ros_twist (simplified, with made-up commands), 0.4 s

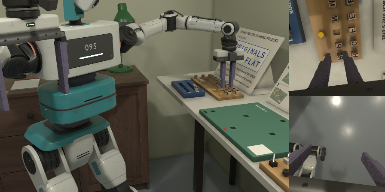R 417 -344 287, 0 0 -100, 0 -100 0, 128. L 330 612 62, 0 -1 -100, 55 83 -1, 30. Base. Camera 1031 -629 500, -67 67 -33, 71 70 -3

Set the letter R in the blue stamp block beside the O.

right_twist: {linear: {x: 0.000, y: 0.000, z: 0.000}, angular: {x: 0.00, y: 0.00, z: 0.00}}
right_gripper: {position: 0.128}
left_twist: {linear: {x: 0.020, y: 0.009, z: -0.015}, angular: {x: -0.01, y: 0.00, z: 0.01}}
left_gripper: {position: 0.030}
cmd_vel: {linear: {x: 0.000, y: 0.000}, angular: {z: 0.000}}
